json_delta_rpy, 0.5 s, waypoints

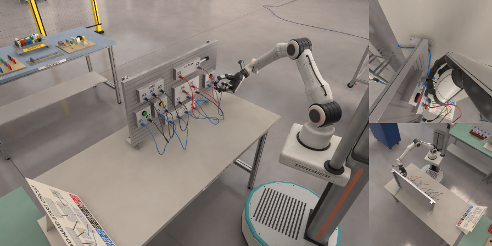R 733 -191 184, 70 70 11, 3 12 -99, 0, tips 24 53 154, 29 79 157, 10 64 89, -14 61 79, -31 59 72. Base. Camera 130 1257 1093, 39 -68 -63, -86 -51 1

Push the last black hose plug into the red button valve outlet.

{"arm": {"position": {"x": 12.7, "y": -1.9, "z": 2.0}, "rotation": {"roll": -0.1, "pitch": -0.3, "yaw": -0.1}, "thumb": {"thumb_x": 4.1, "thumb_y": 18.1, "thumb_z": -9.5}, "index": {"index_x": 0.4, "index_y": -17.9, "index_z": -10.9}, "middle": {"middle_x": 0.0, "middle_y": -0.6, "middle_z": 0.8}, "ring": {"ring_x": -0.2, "ring_y": 0.4, "ring_z": -0.4}, "little": {"little_x": 1.0, "little_y": -1.0, "little_z": 0.7}}, "base": {"forward": 0.4, "left": 0.4, "turn_left": 0.0}}
